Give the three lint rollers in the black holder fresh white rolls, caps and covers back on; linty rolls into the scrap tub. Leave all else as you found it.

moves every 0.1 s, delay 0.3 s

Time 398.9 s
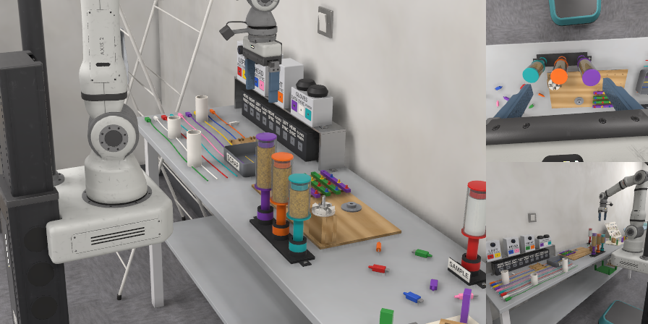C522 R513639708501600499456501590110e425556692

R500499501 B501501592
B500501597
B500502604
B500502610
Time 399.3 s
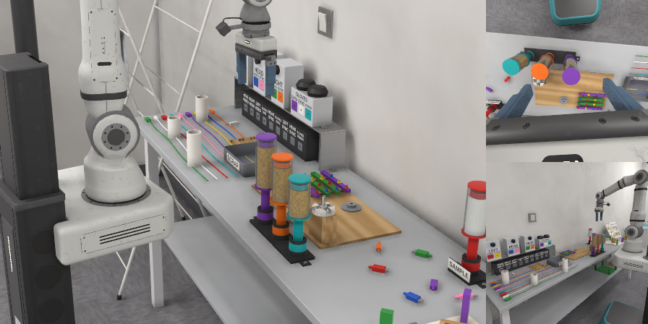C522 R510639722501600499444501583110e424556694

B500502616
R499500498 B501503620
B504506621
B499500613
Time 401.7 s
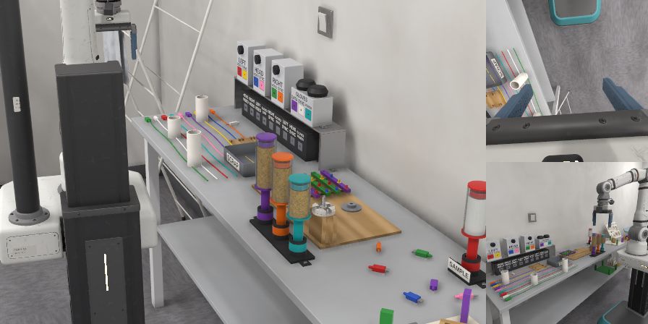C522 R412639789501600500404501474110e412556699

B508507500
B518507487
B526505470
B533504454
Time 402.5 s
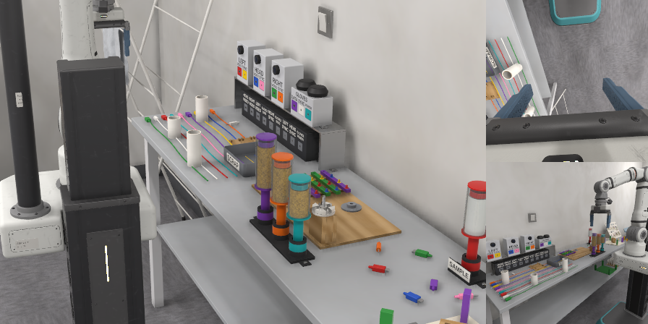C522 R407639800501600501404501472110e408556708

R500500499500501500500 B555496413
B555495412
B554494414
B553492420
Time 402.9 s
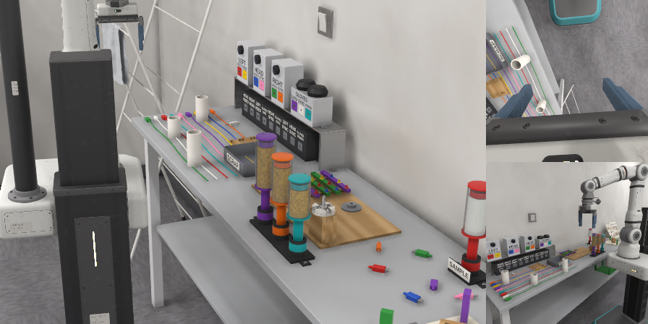C522 R415639820501600500401501483110e405556728

B550491427
R501500501 B545491435
B538490448
B532489465
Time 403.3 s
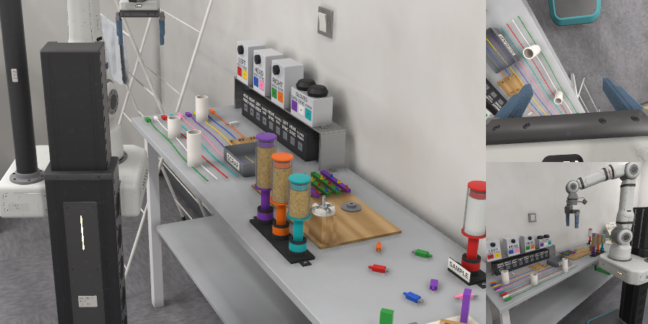C522 R429639839501600500400501501110e404556750

R500500500500499500500 B523489481
B515488495
R498499498
R499499498
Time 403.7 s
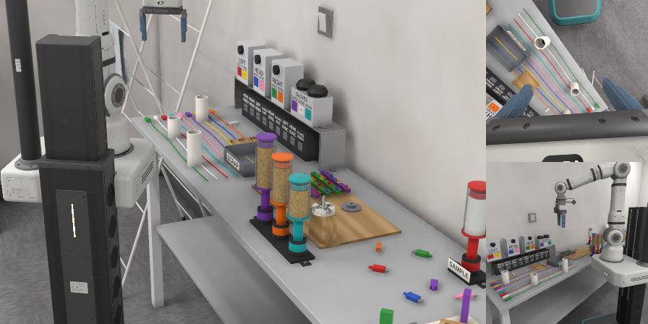C522 R444639850501600500401501515110e406556766

hold
hold
hold
hold
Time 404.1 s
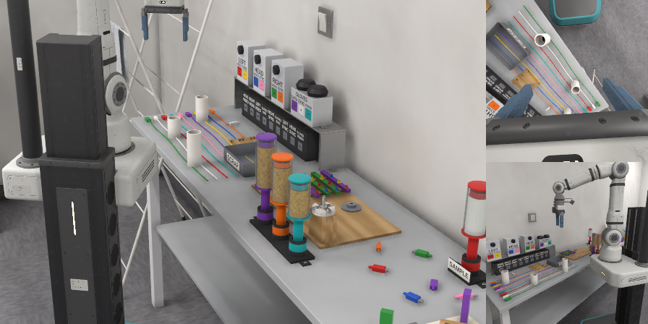C522 R443639851501600500401501515110e406556769

hold
R505502496500502500463 B500500500
R512504491500505500500
R523507480500509500500
R531510472500513500500
R537513464500516500500
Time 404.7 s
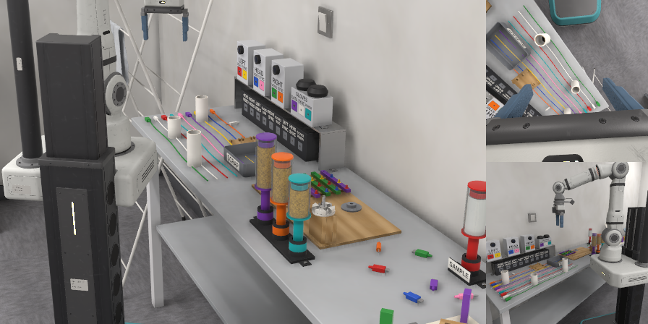C522 R444639851501600500401501516110e406556769

R539512459500517500500
R539512455500518500500
R538513454499518500500
R536512452499518499500
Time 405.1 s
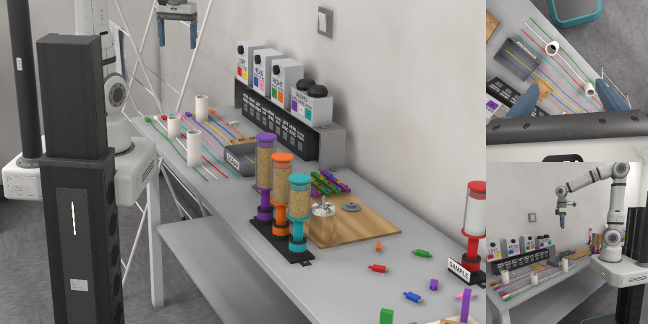C522 R455643841500600501405500531083e405556768

R535512451499518499500
R534511450499518499500
R533511449499518500500
R532511448499518500500
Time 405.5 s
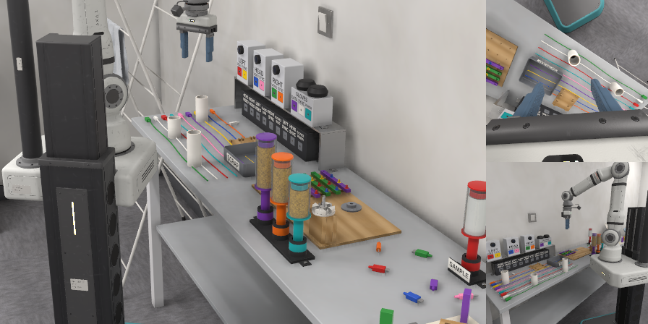C522 R471648823500600501416499554073e403556768

R530510447499518500500
R529510447499518499500
R529510447499518499500
R528510446499518500500
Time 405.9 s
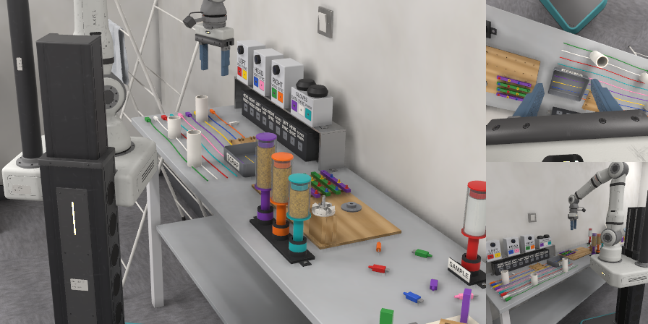C522 R484652803500600501431499573073e405556771

R528509446499518500500
R527509445499518500500
R526509445499518499500
R525509445499518499500
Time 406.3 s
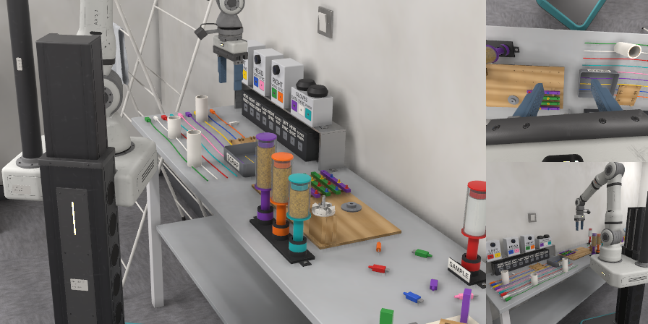C522 R495656782500600501451499587073e413556772

R525508444499518500500
R524508444499518500500
R524508444499518500500
R524508444499518500500
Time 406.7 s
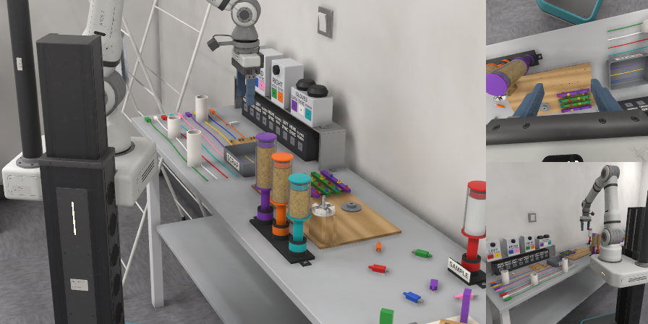C522 R506660761500600501474499597073e424558770

R523508443500518500500
R523508443500518500500
R522508443499518499500
R521508444499518500500
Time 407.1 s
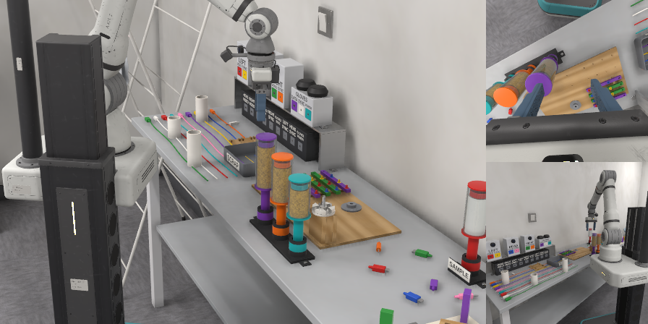C522 R515663739500600500499500600073e437561762

R521508443499518500500
R521507443499517500500
R520507443499517500500
R519507447500517500500
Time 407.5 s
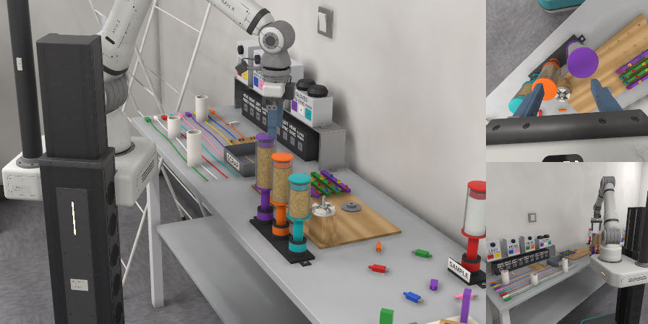C522 R524666716500600501524499597073e449567752

R517506452500515499500
R512504464499511499500
R507502477499507500500
R504501490
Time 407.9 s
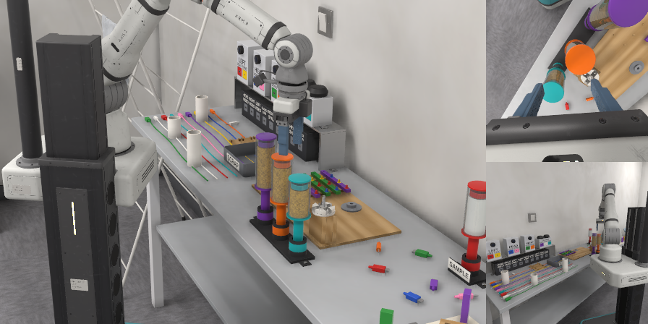C522 R533669694500600501546500589073e459577739

hold
hold
hold
hold
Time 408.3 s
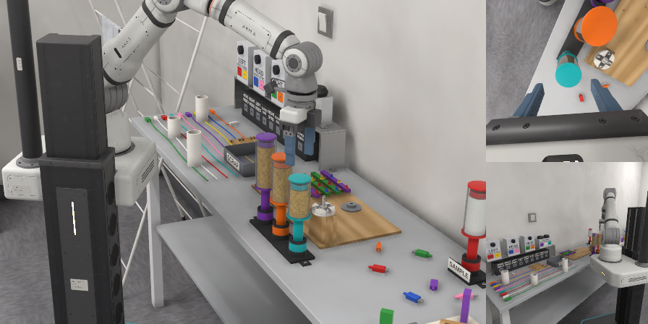C522 R536670683500600500556500583073e463583732

R500504501
R500510502
R501521502
R502528502500501500500
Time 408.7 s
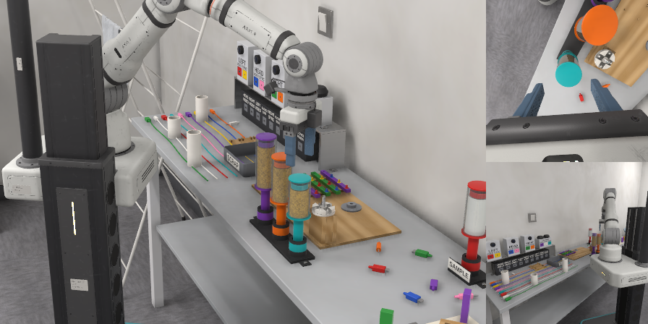C522 R537670683500600500556500583073e463583732

R501532502
R500530502
R499523501
R500516500500500500477
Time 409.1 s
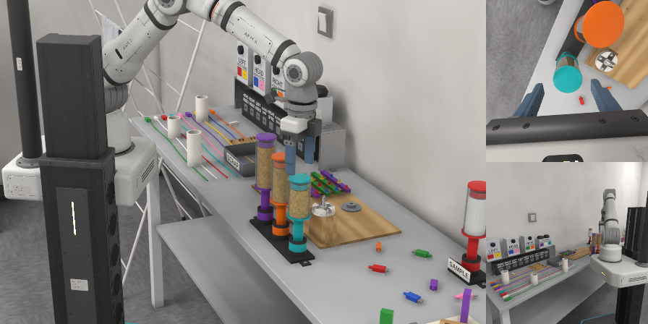C522 R537675684500600500556500583073e465585732

R500508500
R500504500
hold
hold
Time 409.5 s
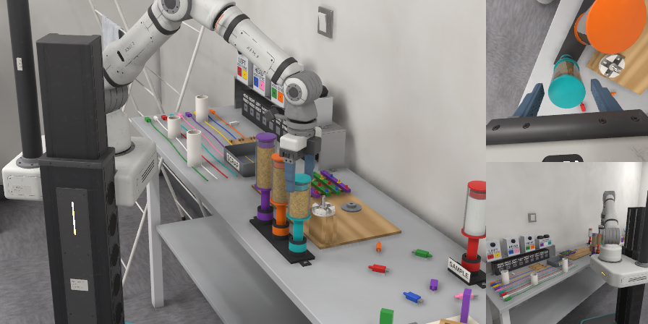C522 R537687684500600500557500582073e468588730

hold
hold
hold
R500494500
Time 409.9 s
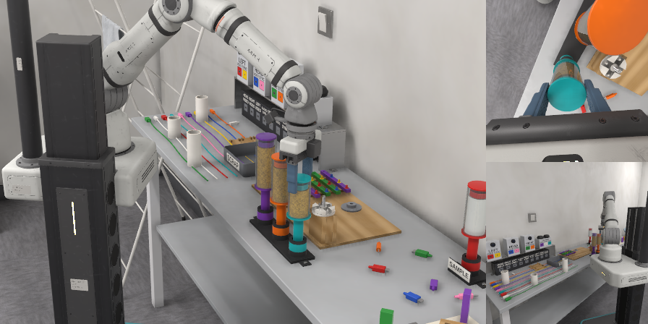C522 R537688684500600500557500582053e468588730

R500486500
R500473500
R500463500
R501457500
R500458500
R500467500
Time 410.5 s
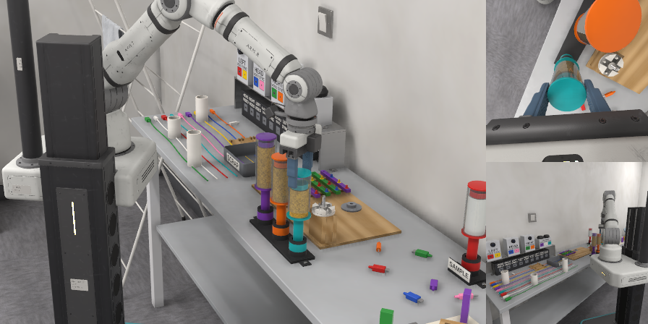C522 R537683684500600500557500582052e466586731

R500478500
R500490500
hold
hold
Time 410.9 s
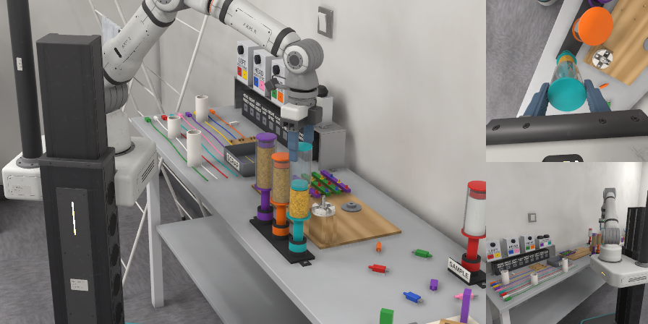C522 R537667684500600500557500582052e463582733

hold
R500493502
R499485505
R495475516
R490470528
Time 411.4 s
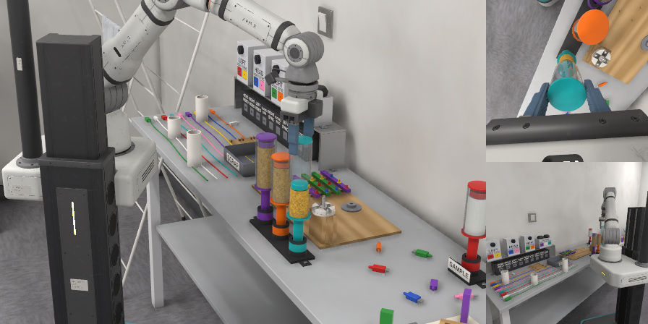C522 R537664684500600500557500582052e462582734

R485469541
R482473549
R481478553
R480481555
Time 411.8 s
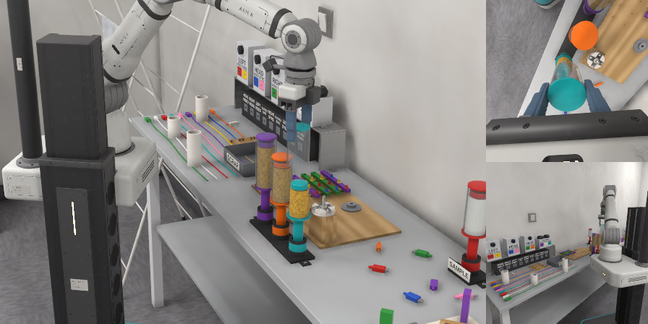C522 R535656690500600500557500582052e458577738

R480484556
R479487557
R480495557
R480504556
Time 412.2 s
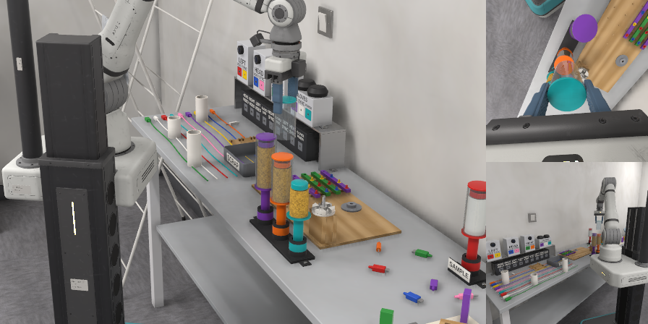C522 R527647710500600500557500582052e447566751

R481517552
R482529548
R485540540
R488548533
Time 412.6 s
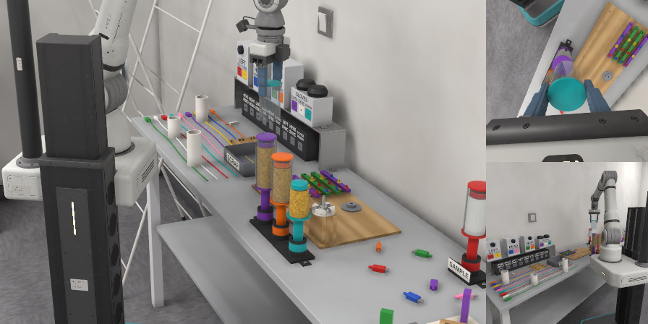C522 R520644729500600500557500582052e434560762

R491553525
R493556520500500500500
R494558515
R495559511
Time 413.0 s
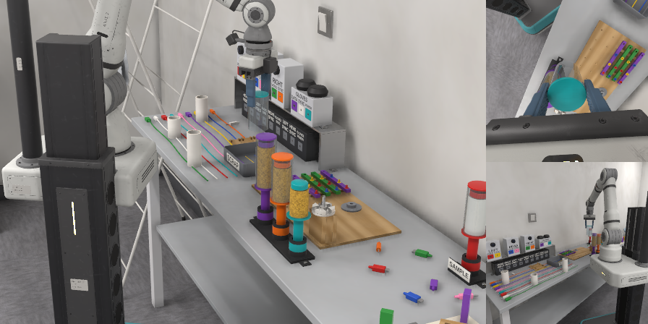C522 R513656747500600500557500582052e431559766

R496559508
R498559506
R498558504
R499554503
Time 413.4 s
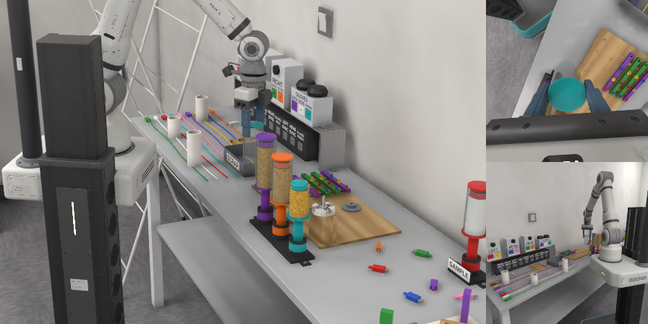C522 R510682756500600500556500583052e441562766

R499543501
R500531501
R500520500
R500513500500500500514
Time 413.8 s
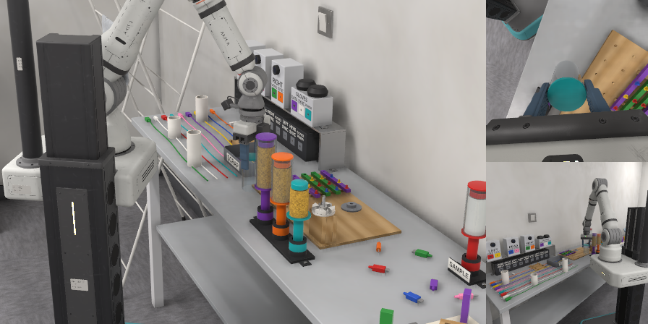C522 R509706757500600500556500583052e458570764

R500506500
R500502500
hold
hold
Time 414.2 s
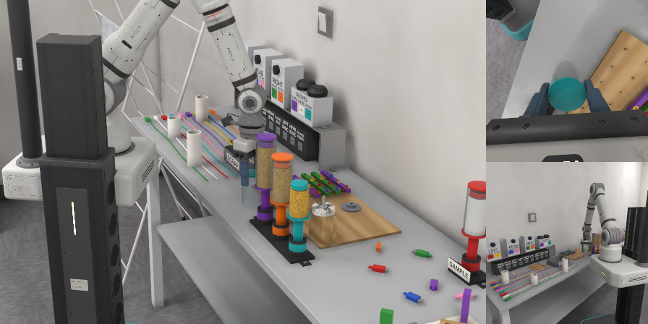C522 R509716758500600500556500583052e466575763

hold
R500493500
R500484500500500500494
R500469500
R500457499
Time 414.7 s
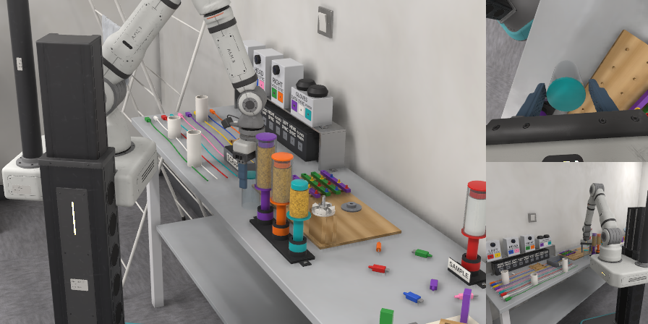C522 R509716758500600500556500583066e466576763

R502447497
R502443495
R504441492
R505442488
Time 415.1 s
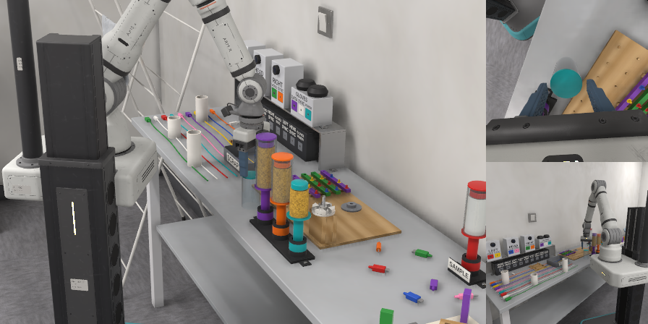C522 R509708758500600500556500583060e458570764

R507444481
R510448474
R513454466
R516462459
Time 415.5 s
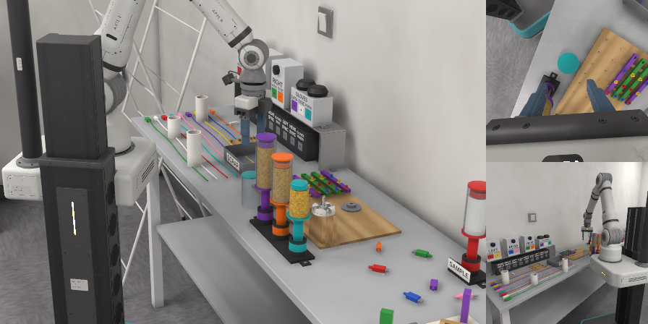C522 R510682754500600500557500583060e442562766

R518474451
R520484447
R521495444
R521503444
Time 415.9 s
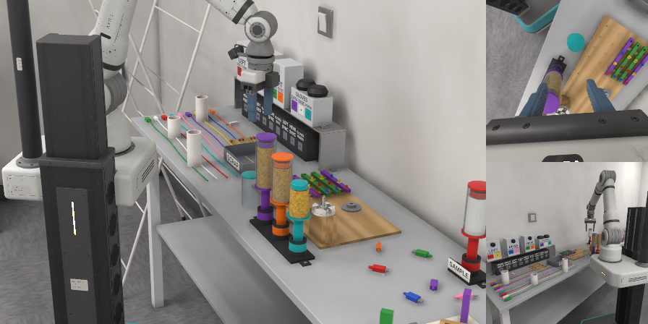C522 R515663742500600500557500582060e436561763

R520510444
R520514445
R519519446
R519522448
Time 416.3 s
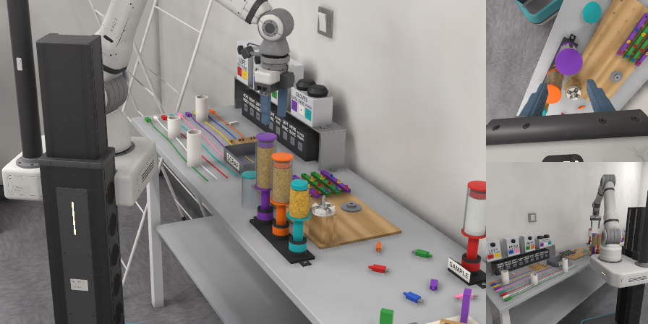C522 R523659720499600500557500582060e445565754

R518523451
R516522457
R512517469
R508511480
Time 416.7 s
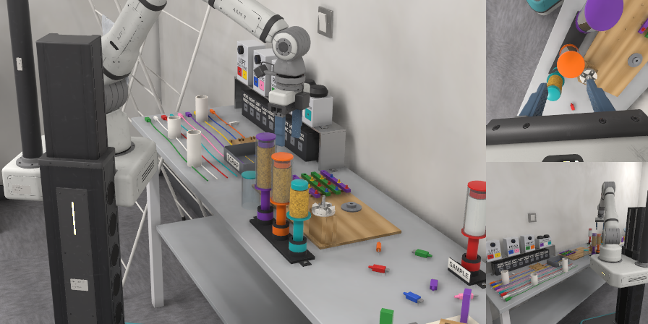C522 R530665701499600500557500582060e457574742

R504505491
hold
R500500500500500499500
hold
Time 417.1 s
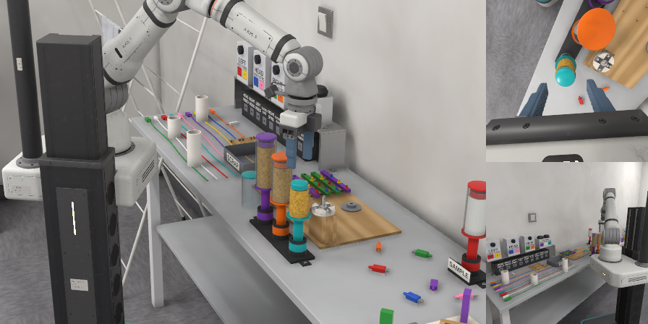C522 R536673685499600500557500582060e464583733

hold
R500505501
R500512501
R500522501
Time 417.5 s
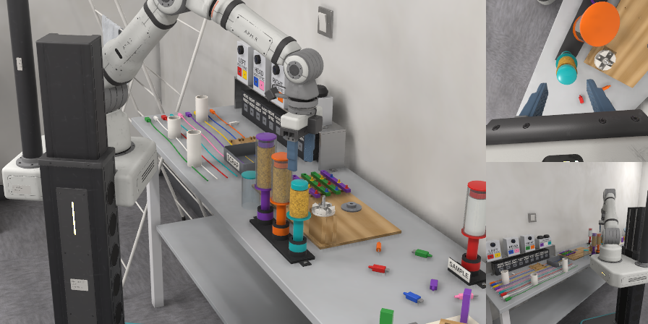C522 R537674684500600500557500582060e464584732

R500528500
R499526500
R499518500500500500467
R500509500
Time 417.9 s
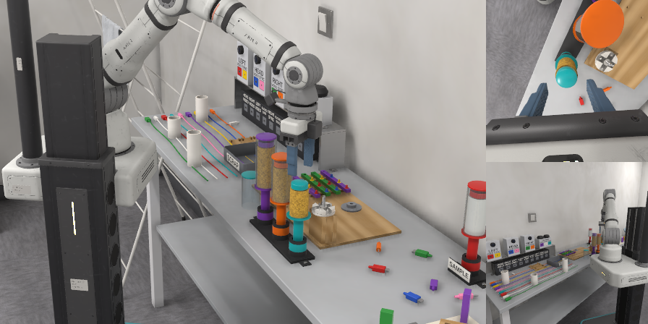C522 R537678684500600500557500582060e465585732

hold
hold
hold
R500500500
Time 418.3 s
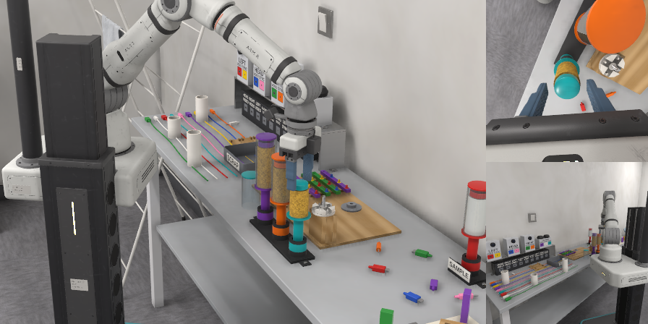C522 R537686684500600500557500582057e467587730

hold
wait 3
R498500498502500499500
R496500495504500497500
R495500492505500496500
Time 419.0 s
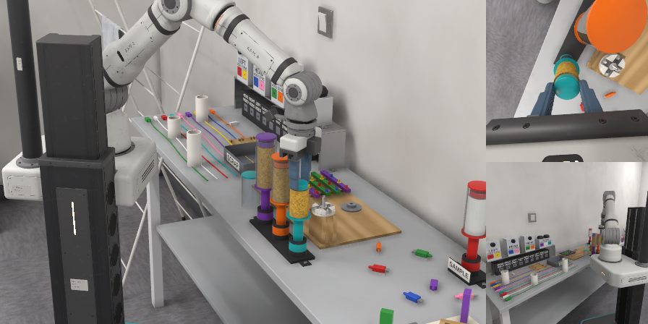C522 R537686684500600500557500582038e467587730

R493499490505500496500
R493496490
R493492490501500499500
R493487490
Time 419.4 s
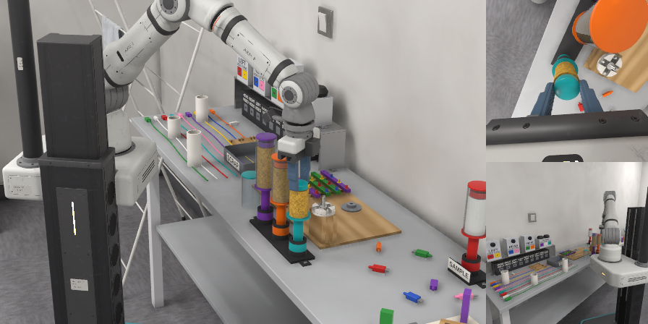C522 R537686684504600506557493582039e466587729

R497487497
R499486499497500502500
R503490505495499503500
R507493509494499504500
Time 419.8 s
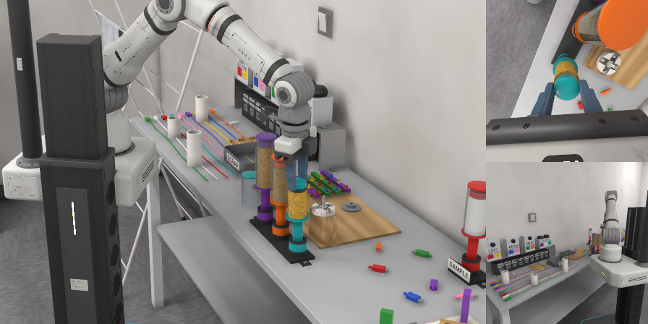C522 R535684681506600508556490582038e465587727

R506494509495500504500
hold
R501499502499500501500
hold
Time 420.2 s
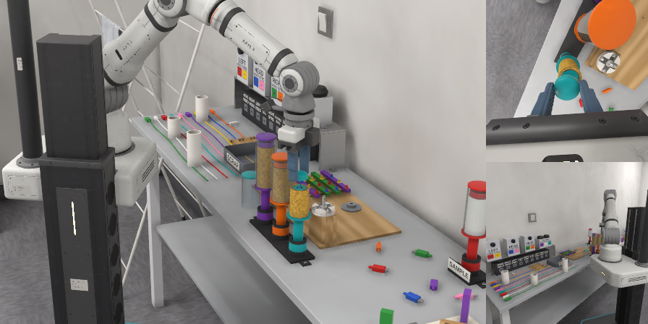C522 R536680683502600501556498583038e465585730

hold
R500500500
R500497501
R499491502
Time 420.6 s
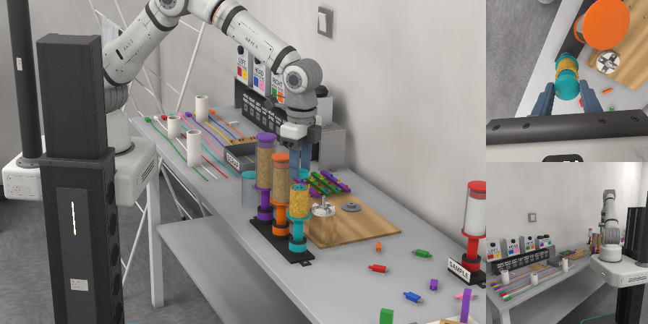C522 R537679684500600500556500583038e465585732

R495483511
R489477524
R483476538
R479479547
R476485552
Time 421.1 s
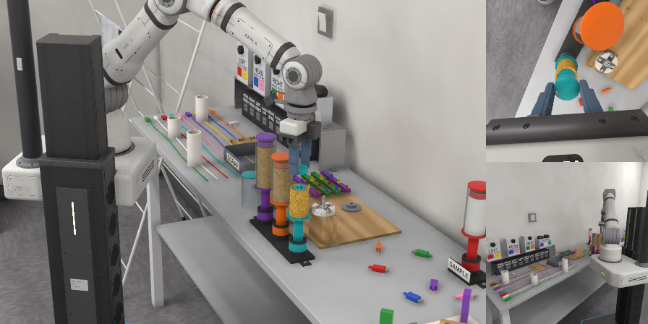C522 R536676685500600500556500583038e464583733

R475490554
R475493555
R475495554
R475496554
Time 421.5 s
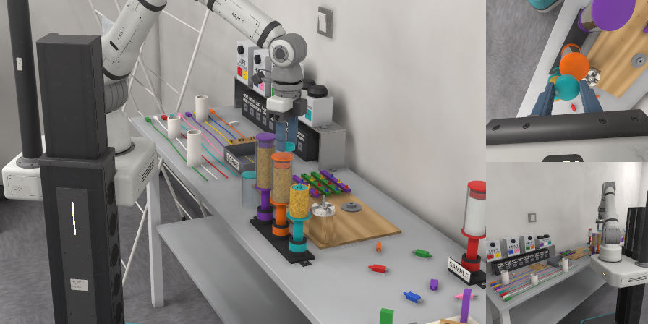C522 R528668703501600499556500583038e454572744

R475497554
R475501555
R476505554
R476512553
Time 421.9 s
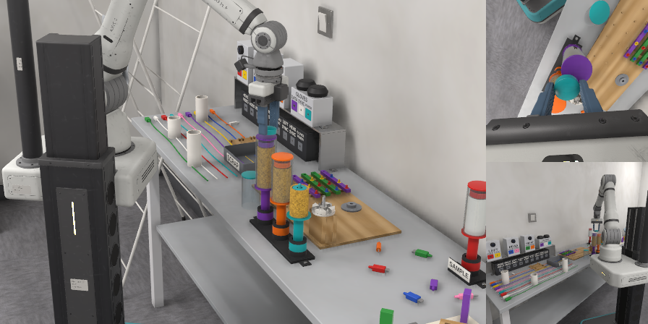C522 R519666721501600499556500583038e442564756

R477518551
R478526548
R480533544
R482541538
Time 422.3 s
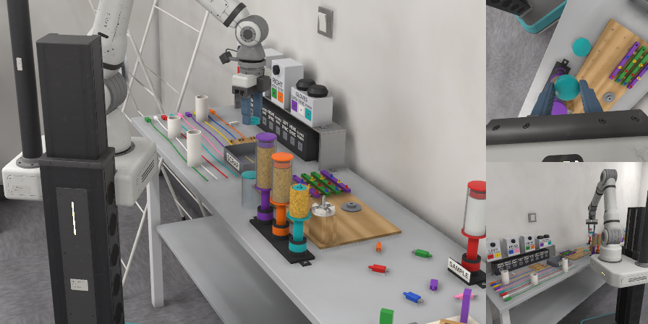C522 R508668746501600499556500583038e432559765

R485547532
R487551526
R490553521
R492555517
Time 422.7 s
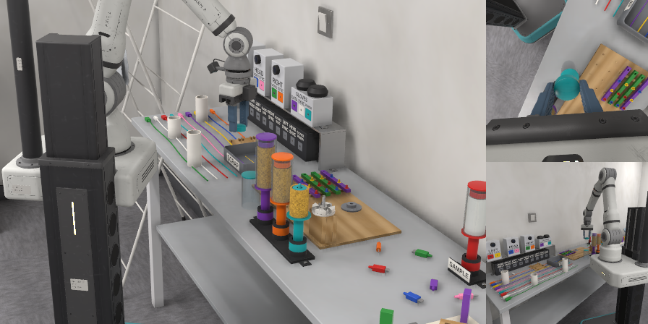C522 R500679762501600500556500583038e431559769

R494557512500500500500
R496557508
R498555505
R498548503
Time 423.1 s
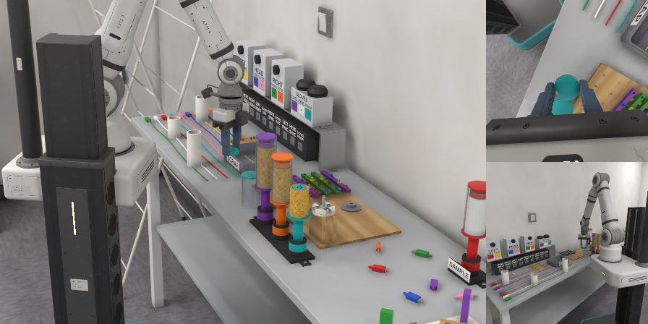C522 R495699772500600500556500583038e447564772

R499536501
R500524501
R500516500
R500510500500500500515
